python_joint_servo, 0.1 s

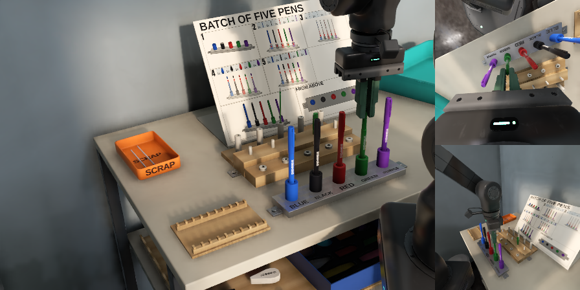R joints 49 13 119 0 48 -160, 197 -254 151, 0 0 -100, 93 36 0, 7. Torso joints 441. Camera 257 629 550, 22 -85 -47, -97 -21 -7
arm.servo_j([0.847, 0.223, 2.078, 0.000, 0.844, -2.791])
arm.gripper.move(0.007)
torso.move(0.441)

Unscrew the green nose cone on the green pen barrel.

arm.servo_j([0.851, 0.224, 2.078, 0.001, 0.844, -2.793])
arm.gripper.move(0.015)
